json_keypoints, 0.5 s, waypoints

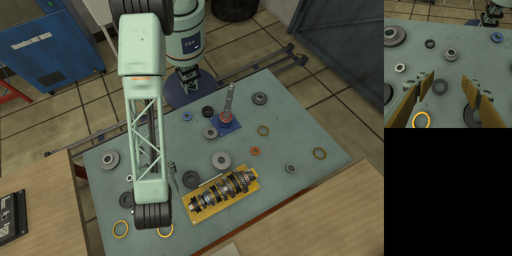R 750 -460 834, -53 7 -85, 10 99 2, 74. Camera 1006 -376 1618, -42 14 -90, 45 89 -7
{"arm": {"points": [813.7, -468.6, 935.5, 745.6, -507.0, 833.1, 755.0, -413.9, 834.7]}}

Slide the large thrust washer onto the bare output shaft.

{"arm": {"points": [814.7, -484.9, 923.4, 747.5, -525.7, 821.4, 755.7, -432.5, 821.6]}}
